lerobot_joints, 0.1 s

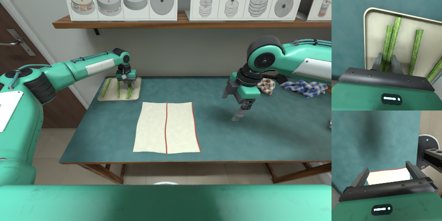R joints 111 60 -99 127 103 -91 -25, 446 -258 945, 0 0 -100, -100 -1 0, 110. L joints 88 30 -97 66 91 -81 38, 742 232 796, 2 0 -100, -3 100 0, 28. Torso joints 510. Base. Head 0 50. Camera 132 -1 1296, 64 0 -77, 0 -100 0
{"right_j1.pos": 110.7, "right_j2.pos": 60.4, "right_j3.pos": -99.0, "right_j4.pos": 127.1, "right_j5.pos": 103.1, "right_j6.pos": -90.9, "right_j7.pos": -24.8, "right_grip.pos": 100, "left_j1.pos": 88.1, "left_j2.pos": 29.8, "left_j3.pos": -96.6, "left_j4.pos": 65.8, "left_j5.pos": 91.0, "left_j6.pos": -81.5, "left_j7.pos": 37.8, "left_grip.pos": 25, "t1.pos": 509.7, "forward.pos": 0.0, "left.pos": 0.0, "turn_left.pos": 0.0, "pan.pos": -0.1, "tilt.pos": 50.1}

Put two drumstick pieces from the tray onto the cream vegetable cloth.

{"right_j1.pos": 110.7, "right_j2.pos": 60.4, "right_j3.pos": -99.0, "right_j4.pos": 127.1, "right_j5.pos": 103.1, "right_j6.pos": -90.9, "right_j7.pos": -24.8, "right_grip.pos": 100, "left_j1.pos": 88.5, "left_j2.pos": 30.1, "left_j3.pos": -96.3, "left_j4.pos": 66.4, "left_j5.pos": 91.2, "left_j6.pos": -82.0, "left_j7.pos": 38.1, "left_grip.pos": 22, "t1.pos": 509.6, "forward.pos": 0.1, "left.pos": 0.1, "turn_left.pos": 0.0, "pan.pos": -0.1, "tilt.pos": 49.9}
